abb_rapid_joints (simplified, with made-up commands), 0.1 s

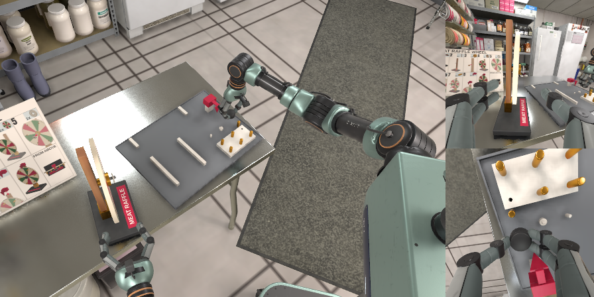R joints 32 44 55 38 -93 -69, 514 -601 64, 4 1 -100, 70 71 4, 25, tips 0 -22 145, 12 21 146, -12 20 146. L joints 27 -4 71 78 -55 12, 695 15 216, 57 -82 -4, -82 -57 0, 69, tips 0 44 146, 12 -42 147, -12 -42 147. Torso joints 762. Base. Camera 438 333 1127, 6 -58 -81, -98 -20 8
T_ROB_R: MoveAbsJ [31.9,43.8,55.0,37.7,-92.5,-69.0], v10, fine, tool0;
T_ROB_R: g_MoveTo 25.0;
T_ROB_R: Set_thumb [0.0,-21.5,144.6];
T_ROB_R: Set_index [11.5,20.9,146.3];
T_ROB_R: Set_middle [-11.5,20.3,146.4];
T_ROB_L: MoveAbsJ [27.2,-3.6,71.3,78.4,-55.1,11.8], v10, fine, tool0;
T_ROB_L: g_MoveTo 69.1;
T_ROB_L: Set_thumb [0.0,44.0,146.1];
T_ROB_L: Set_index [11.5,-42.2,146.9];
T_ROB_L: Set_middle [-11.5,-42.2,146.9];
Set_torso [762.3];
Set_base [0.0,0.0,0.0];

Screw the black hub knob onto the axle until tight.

T_ROB_R: MoveAbsJ [27.5,45.3,64.1,46.0,-91.1,-64.5], v400, fine, tool0;
T_ROB_R: g_MoveTo 10.3;
T_ROB_R: Set_thumb [0.0,8.5,130.5];
T_ROB_R: Set_index [11.5,-3.0,136.3];
T_ROB_R: Set_middle [-11.5,-4.4,135.8];
T_ROB_L: g_MoveTo 69.2;
T_ROB_L: Set_thumb [0.0,43.8,146.1];
T_ROB_L: Set_index [11.5,-42.6,146.9];
T_ROB_L: Set_middle [-11.5,-42.6,146.9];
